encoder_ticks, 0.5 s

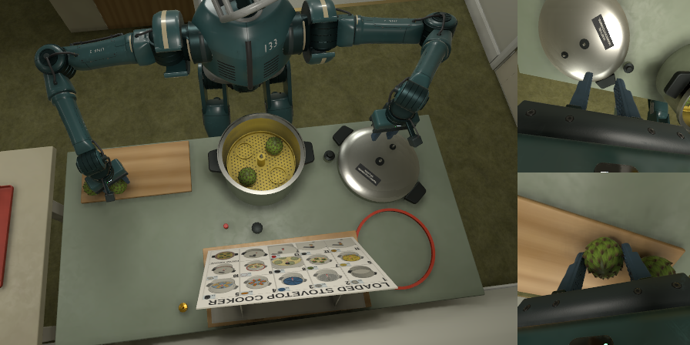R joints 98 89 -114 107 -95 75 -12, 353 -466 817, 0 -1 -100, 51 -86 1, 54. L joints 125 77 -105 116 -75 104 -140, 361 359 1024, 0 0 -100, 1 -100 0, 34. Torso joints 335. Base. Camera 767 -54 1962, -33 5 -94, 12 99 1
3166,3063,750,3270,965,2902,1916,54,3470,2928,851,3365,1196,3229,454,34,335,0,0,2048

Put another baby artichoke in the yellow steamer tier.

3194,3077,795,3293,983,2975,1920,45,3470,2928,851,3365,1195,3229,454,34,335,0,0,2048
